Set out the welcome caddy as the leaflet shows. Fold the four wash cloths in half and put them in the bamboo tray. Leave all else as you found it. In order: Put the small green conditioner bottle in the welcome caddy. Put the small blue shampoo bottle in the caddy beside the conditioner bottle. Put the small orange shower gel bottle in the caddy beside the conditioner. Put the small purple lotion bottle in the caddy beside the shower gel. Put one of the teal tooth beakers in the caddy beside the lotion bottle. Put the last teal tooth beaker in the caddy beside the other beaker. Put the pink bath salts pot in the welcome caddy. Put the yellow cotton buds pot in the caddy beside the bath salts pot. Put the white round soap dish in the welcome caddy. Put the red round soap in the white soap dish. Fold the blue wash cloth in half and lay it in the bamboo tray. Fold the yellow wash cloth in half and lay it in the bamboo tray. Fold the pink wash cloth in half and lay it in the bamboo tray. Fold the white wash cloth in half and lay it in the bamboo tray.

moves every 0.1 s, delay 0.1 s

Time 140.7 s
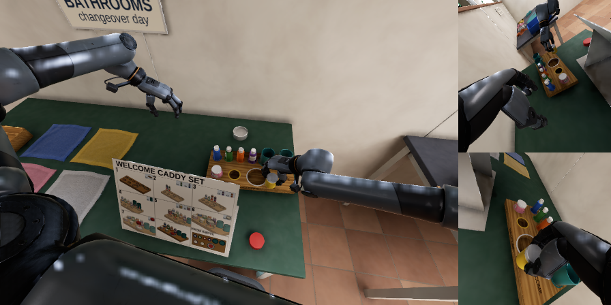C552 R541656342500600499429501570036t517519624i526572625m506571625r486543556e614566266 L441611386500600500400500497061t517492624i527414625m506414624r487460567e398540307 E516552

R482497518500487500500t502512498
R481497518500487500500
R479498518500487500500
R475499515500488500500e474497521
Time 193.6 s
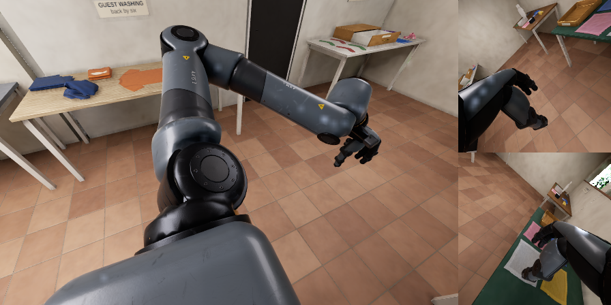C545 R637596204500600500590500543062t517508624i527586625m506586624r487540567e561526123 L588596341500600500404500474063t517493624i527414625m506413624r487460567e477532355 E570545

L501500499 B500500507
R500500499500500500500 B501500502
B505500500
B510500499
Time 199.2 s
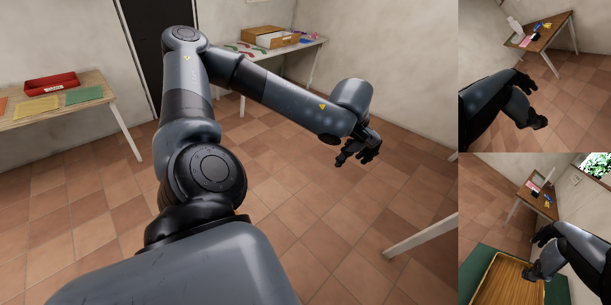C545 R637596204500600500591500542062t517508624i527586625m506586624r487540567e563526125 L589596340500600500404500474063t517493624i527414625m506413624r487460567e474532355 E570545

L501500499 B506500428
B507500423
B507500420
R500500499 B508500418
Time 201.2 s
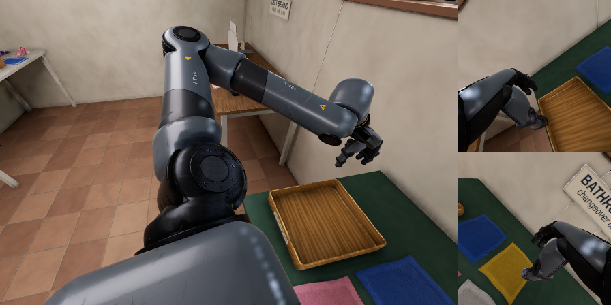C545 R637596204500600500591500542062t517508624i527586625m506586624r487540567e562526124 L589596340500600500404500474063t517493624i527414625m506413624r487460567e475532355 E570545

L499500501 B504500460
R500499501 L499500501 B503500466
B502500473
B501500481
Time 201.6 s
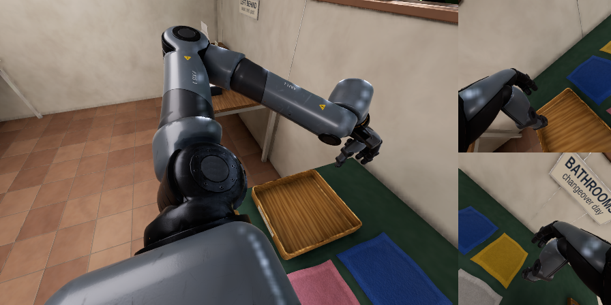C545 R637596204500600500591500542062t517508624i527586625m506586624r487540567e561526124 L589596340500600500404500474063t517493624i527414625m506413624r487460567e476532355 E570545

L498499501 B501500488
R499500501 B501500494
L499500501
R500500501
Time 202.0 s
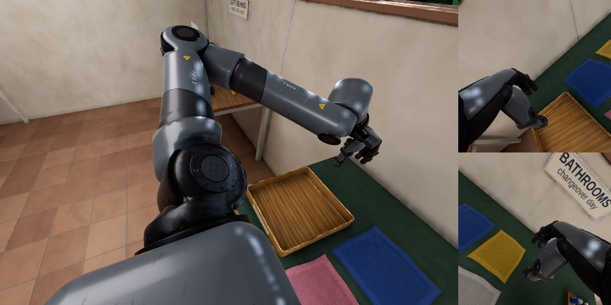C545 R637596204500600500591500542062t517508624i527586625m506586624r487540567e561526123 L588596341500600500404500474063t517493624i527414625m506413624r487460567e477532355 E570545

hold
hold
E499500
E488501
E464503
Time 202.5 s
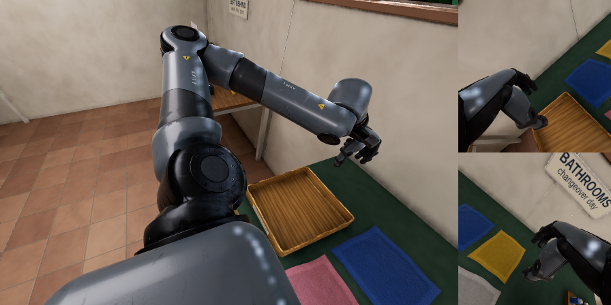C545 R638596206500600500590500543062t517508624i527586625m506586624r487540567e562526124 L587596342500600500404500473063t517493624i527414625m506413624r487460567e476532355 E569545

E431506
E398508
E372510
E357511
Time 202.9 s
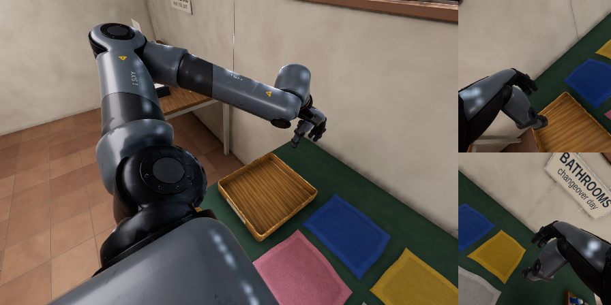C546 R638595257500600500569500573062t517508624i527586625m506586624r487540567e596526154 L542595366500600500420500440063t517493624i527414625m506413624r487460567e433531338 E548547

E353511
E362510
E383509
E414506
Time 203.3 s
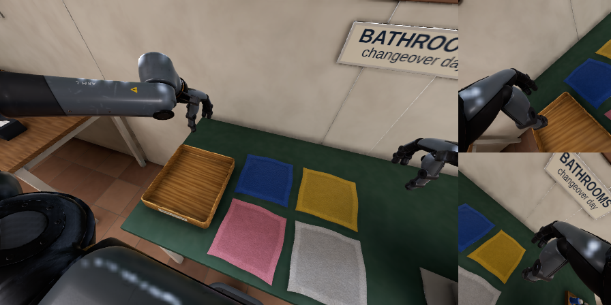C549 R605595325500600500522500598062t517508624i527586625m506586624r487540567e623525215 L467595369500600500462500407063t517493624i527414625m506413624r487460567e388531289 E518549

E450504
hold
hold
hold
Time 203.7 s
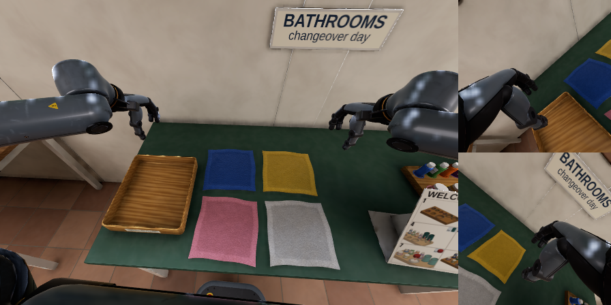C550 R581594347500600500499500600062t517508624i527586625m506586624r487540567e623525244 L436594358500600500484500401063t517493624i527414625m506413624r487460567e378530262 E504550

hold
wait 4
Le499505500
hold
Le498509500
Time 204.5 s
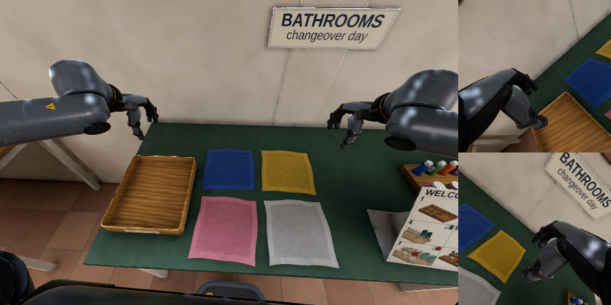C550 R581594347500600500498500600062t517508624i527586625m506586624r487540567e623525244 L436594358500600500485500401063t517493624i527414625m506413624r487460567e378531262 E504550

hold
Le497511499
Le497513500
Le497514500
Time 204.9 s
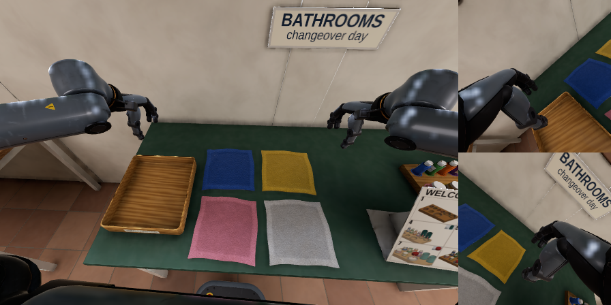C550 R581594347500600500498500600062t517508624i527586625m506586624r487540567e623525244 L436594358500600500485500401063t517493624i527414625m506413624r487460567e376536262 E504550

Le497515500
Le497518500
Le497522500
L501500500e497530501
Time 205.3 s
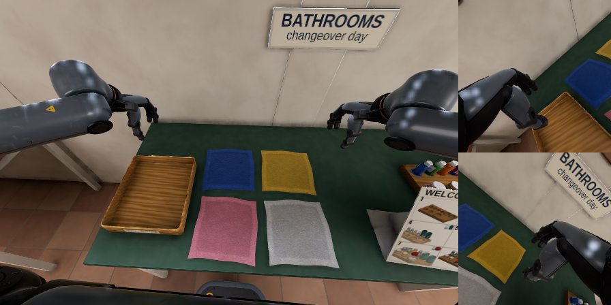C550 R581594347500600500498500600062t517508624i527586625m506586624r487540567e623525244 L436594358500600500485500401063t517493624i527414625m506413624r487460567e375544262 E504550

Re501502499 Le499536503
L500500500e501542503
Le504543504
hold
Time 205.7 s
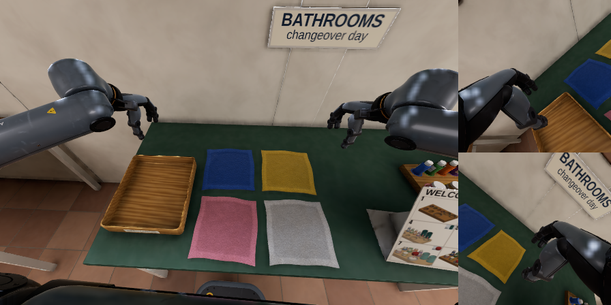C550 R581595347500600500498500600062t517508624i527586625m506586624r487540567e624525244 L436595358500600500485500401063t517493624i527414625m506413624r487460567e376561263 E504550

L500500500
hold
hold
hold
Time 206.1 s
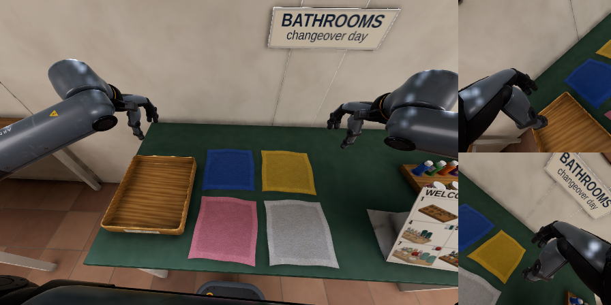C550 R581594347500600500498500600062t517508624i527586625m506586624r487540567e624525244 L436594358500600500485500401063t517493624i527414625m506413624r487460567e376562263 E504550

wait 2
Re502506499
hold
Re502507500
hold
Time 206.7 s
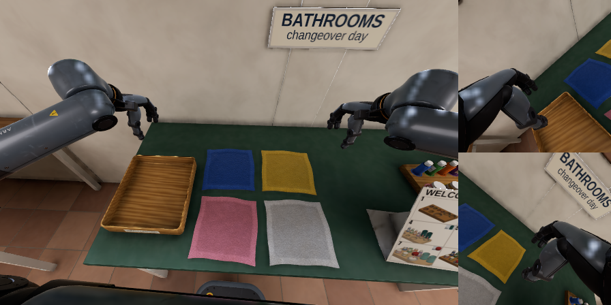C550 R581594347500600500498500600062t517508624i527586625m506586624r487540567e624527244 L436594358500600500485500401063t517493624i527414625m506413624r487460567e376562263 E504550

Re502506499
hold
Re502506499
hold
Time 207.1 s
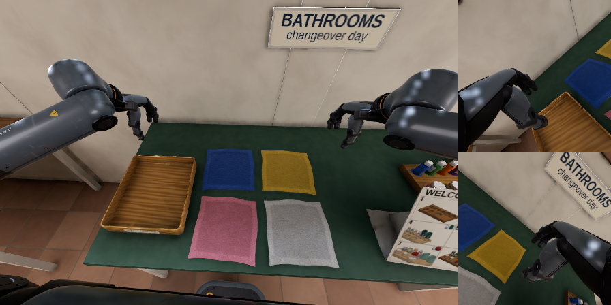C550 R581594347500600500498500600062t517508624i527586625m506586624r487540567e625529243 L436594358500600500485500401063t517493624i527414625m506413624r487460567e376562263 E504550

Re502507500
hold
Re502508499
hold
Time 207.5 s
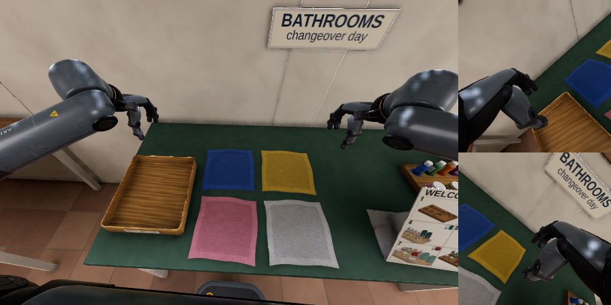C550 R581594347500600500499500600062t517508624i527586625m506586624r487540567e626532243 L436594358500600500485500401063t517493624i527414625m506413624r487460567e376562263 E504550

Re502509500
Re503512499
Re503513499
Re503514499
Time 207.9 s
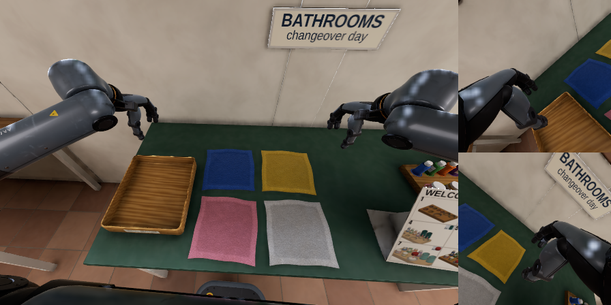C550 R581594347500600500499500600062t517508624i527586625m506586624r487540567e626535243 L436594358500600500485500401063t517493624i527414625m506413624r487460567e376562263 E504550

Re503517500
Re503522501
Re503528501
Re501529503
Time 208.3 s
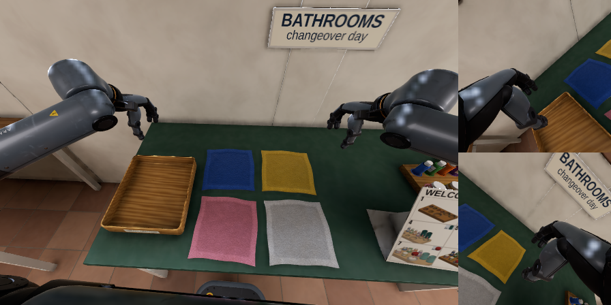C550 R581594347500600500498500600062t517508624i527586625m506586624r487540567e628546243 L436594358500600500485500401063t517493624i527414625m506413624r487460567e376562263 E504550

hold
hold
hold
hold
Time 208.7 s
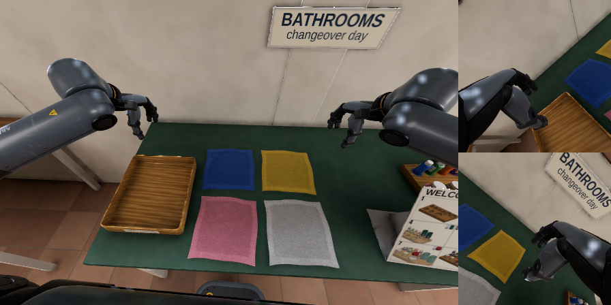C550 R581594347500600500499500600062t517508624i527586625m506586624r487540567e628550244 L436594358500600500485500401063t517493624i527414625m506413624r487460567e376562263 E504550

R500501499e500503499 L500501500
R500506500e500509500 L500506500e500509499
R500514500e500516500 L500514500e500515500
R500521500e500521500 L500521500e500521500
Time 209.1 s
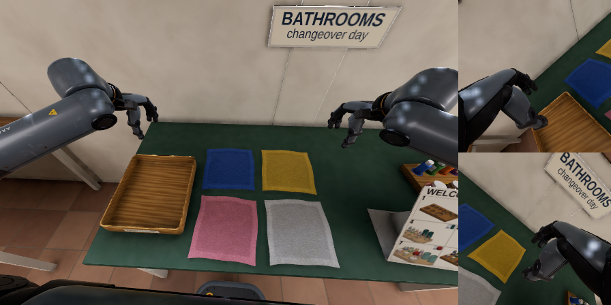C550 R581594347500600500498500600062t517508624i527586625m506586624r487540567e628550244 L436594358500600500485500401063t517493624i527414625m506413624r487460567e376562263 E504550

R500527500e500525500 L500526500e500525500
R500529500e500526500 L500529500e500526499
R500527500e500525500 L500527500e500525499
R500524500e500523500 L500523500e500523500
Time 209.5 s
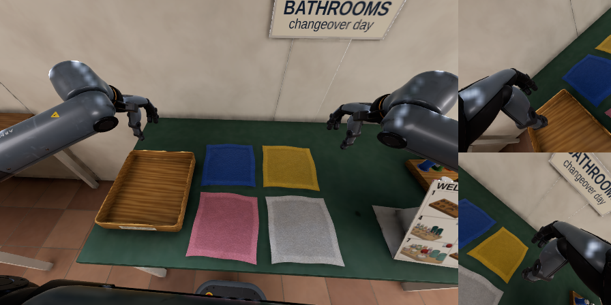C550 R581596347500600500498500600062t517508624i527586625m506586624r487540567e628552243 L436596358500600500485500401063t517493624i527414625m506413624r487460567e376565263 E504550

R500521500e500522500 L500521500e500522500
R500521500e500521500 L500521500e500521500
R500519500e500520500 L500520500e500520500
R500517500e500519500 L500518500e500519500
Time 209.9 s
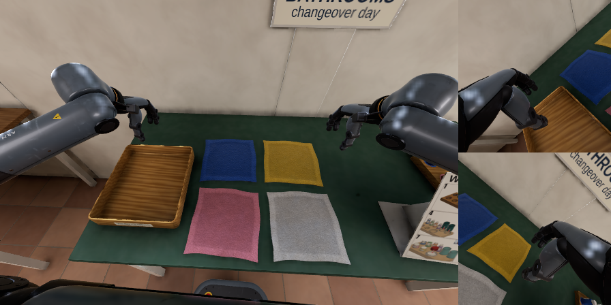C550 R581596347500600500498500600062t517508624i527586625m506586624r487540567e628551244 L436596358500600500485500401063t517493624i527414625m506413624r487460567e376564263 E504550

R500513499e500516500 L500513500e500517501
R500507499e500510500 L500506500e500510501
Re501503499
hold
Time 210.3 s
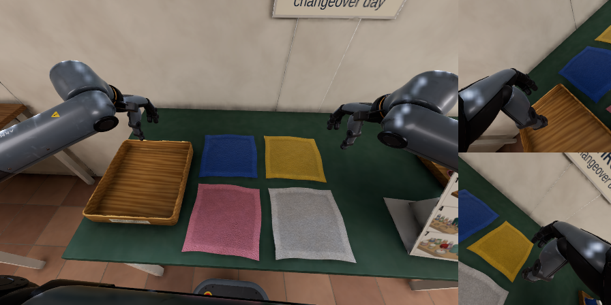C550 R581595347500600500499500600062t517508624i527586625m506586624r487540567e628551243 L436595358500600500485500401063t517493624i527414625m506413624r487460567e376563263 E504550

hold
hold
R496503503 L503503501
R491505505 L507506503500501500500
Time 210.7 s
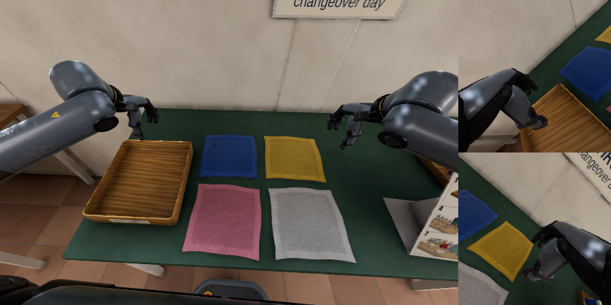C550 R581595347500600500498500600062t517508624i527586625m506586624r487540567e628551243 L436595358500600500485500401063t517493624i527414625m506413624r487460567e376563263 E504550

R487508508500499500500t500504500i500498500m500498500r500500499 L510509506t500496500i500502500m500502500r500500499
R484511510500498500500t500501500r500500501 L512510508500501500500t500498500r500500499
R480513513t500502500r500501500 L515513509500501500500t500497500
R476515514500498500500t500506500i500497500m500496500r500500498 L518516510500501500500t500493500i500504500m500504500r500500498
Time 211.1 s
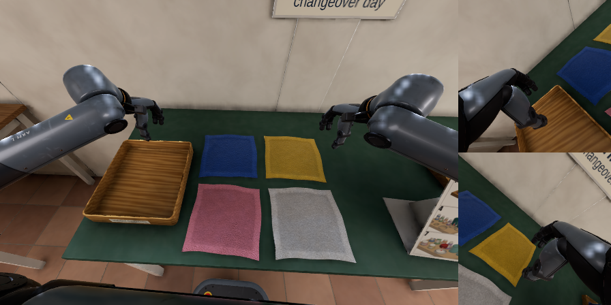C550 R575599350500600500497500600059t517510624i527585625m506585624r487540567e626561252 L441599360500600500483500401059t517490624i527415625m506415624r487460566e379568269 E504550

R473517516500498500500t500501500i500499500m500499500r500499500 L521518511500501500500t500499500i500501500m500501500r500500501
R471519517500498500500t500504500i500497500m500497500r500500499 L523519512501502500500t500495500i500503500m500503500r500500499
R469519518500498500500t500499500i500499500m500499500r500500501 L523519513501502500500t500502500i500501500m500501500r500500502
R469519518500498500500t500501500i500498500m500498500 L523519513500502500500t499500500i500502500m500502500r500500501
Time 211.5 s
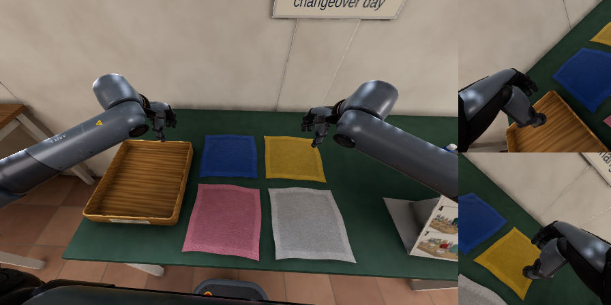C550 R563606357500600500494500600053t517513624i527582625m506582624r487540566e620571264 L450607365500600500481500402052t517486624i527418625m506418624r487460565e385576277 E504550

R469518518501497500500t500503500i500498500 L523520513t500498500i500502500r500500501
R470518517501497500500t500501500m500498500 L523520512501502499500t500499500i500502500m500502500
R470519517t500502500i500498500 L524519512501502499500t500497500
R469519517500498500500t500506499i500496499m500496499r500500498 L523519512500502500500t500493500i500504500m500504500r500500498
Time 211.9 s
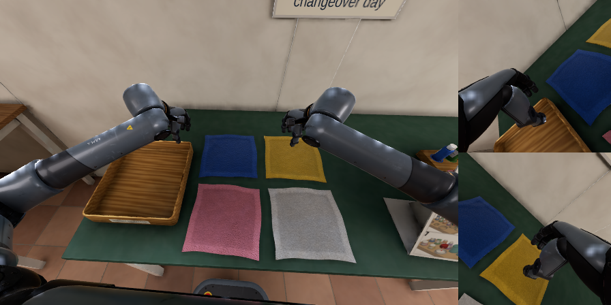C550 R550614365500600500490500600049t517514624i527580625m506580624r487540566e611579275 L460615371500600500479500402049t517485624i527420625m506419624r487460567e392582283 E504550

R469519518500497500500t500501500i500499500m500499500r500500501 L523520513t500500499i500501500m500501500r500500501
R470519518t500504499i500498500m500497500r500500499 L523520513501502500500t500496500i500503500m500503500r500500499
R470519517501498501500t500499500m500499500r500500501 L523520512t500501500i500501500r500500501
R471519517501498501500t500503500m500499500 L521520511500501500500i500502500m500502500
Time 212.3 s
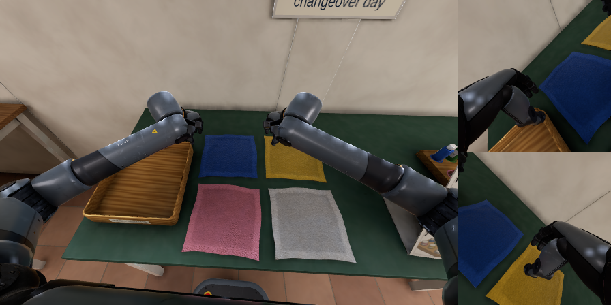C550 R536623373501600499487501599043t517518623i526578625m506577624r487540566e600585283 L470624377500600500476500403043t517482623i526423625m506422624r487460566e401587289 E504550

R473520516500498500500t500499500i500499500m500499500e478506517 L518522510500501500500t500501500m500501500
R476523513500498500500t500502500i500498500 L514524508
R484525509t500499500i500499500 L508526505501501499500
R491526505 L504524502e504506498
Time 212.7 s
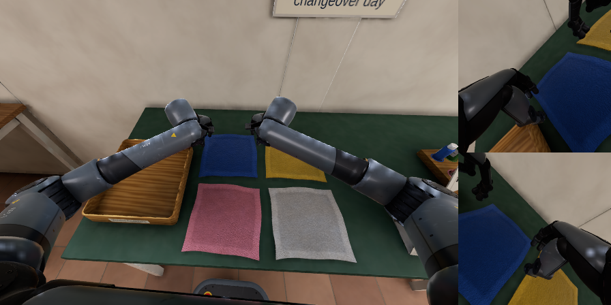C550 R526630379500600499484501599041t517519623i526576625m506576624r487540566e593586289 L476631380499600499475499403042t517482624i526424625m506424624r487460567e406590292 E504550

R497526501 L501523499
R499523500 L500519499500500500500
R500519500 L500516499
R500514500 L500511500
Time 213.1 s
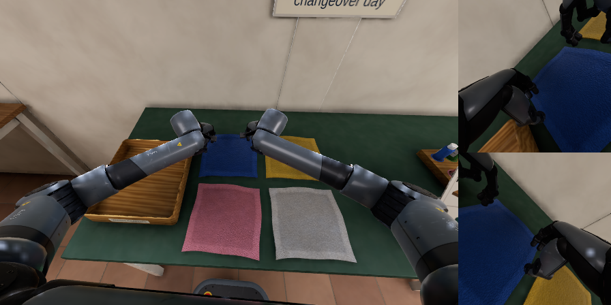C550 R524641380500600500484500599041t517518623i526576625m506576624r487540566e589590289 L477641381500600500474500403042t517482624i526424625m506424624r487460567e408593292 E504550

R501507500 L500506500
hold
hold
R500500499
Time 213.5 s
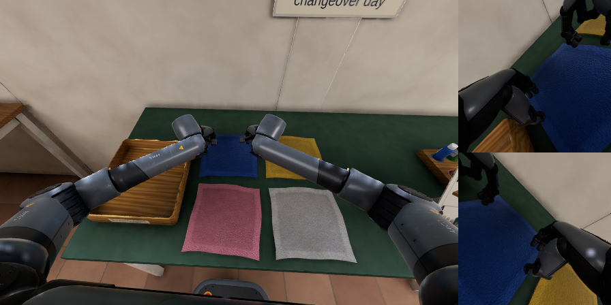C550 R524644380500600500484500599041t517518623i526576625m506576624r487540566e588591288 L478644381500600500474500403042t517482624i526424625m506424624r487460567e409594291 E504550

hold
R500500500
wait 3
R500504500 L500505500
R500509500 L500510501
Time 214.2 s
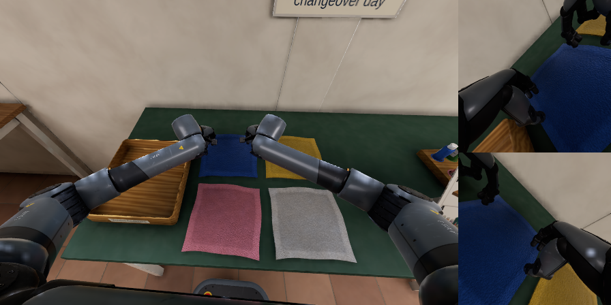C550 R524645380500600500484500599041t517518623i526576625m506576624r487540566e588592288 L478645381500600500474500403042t517482624i526424625m506424624r487460567e409594291 E504550

R500512499 L500512501
R500512499 L500512501
R500510500 L500510500
R500508500 L500508500
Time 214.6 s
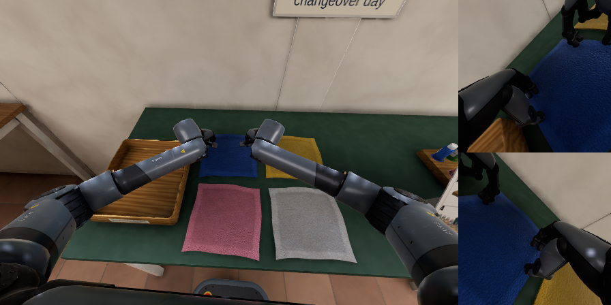C550 R524650380500600500484500599041t517518623i526576625m506576624r487540566e587593287 L478650381500600500474500403042t517482624i526424625m506424624r487460567e410595290 E504550

R500506500 L500506500
R500505500 L500505500
R500504500 L500504500
R500503499 L500504500
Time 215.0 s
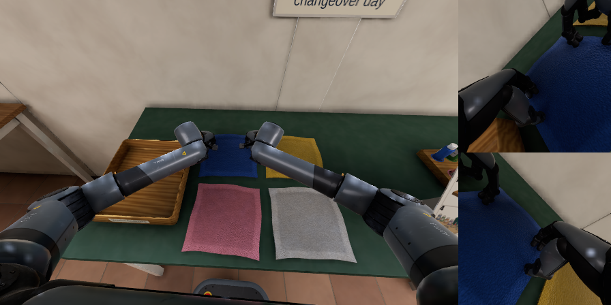C550 R524652380500600500484500599041t517518623i526576625m506576624r487540566e586594287 L478652382500600500474500403042t517482624i526425625m506424624r487460567e411597290 E504550

hold
hold
Li500499500
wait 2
R500501501 Lm500499501
R500502501t500502500i500498500m500498500 L500502500t500497500i500501500m500502501
Rt500503500i500499500m500499500 Lt501493499i500503500m500503500r500500499
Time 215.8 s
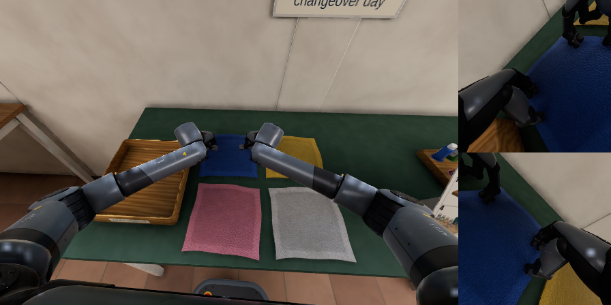C550 R524653380500600500484500599041t517518623i526576625m506576624r487540566e586594287 L478652382500600500474500403042t517483624i526425624m506424624r487460567e411597290 E504550

Rt500509499i500496500m500496500r500500498 Lt501485497i499507499m500506498r500500497
Rt500501500i500499500m500499500r500500501 Lt501481496i499509498m500509497
Rt500506499i500496499m500496499r500500499 Lt501488498i499508499m500507499r500500497
Rt501510498i500494499m500495499r500500497 Lt500498500i500504500m500503500r500500497
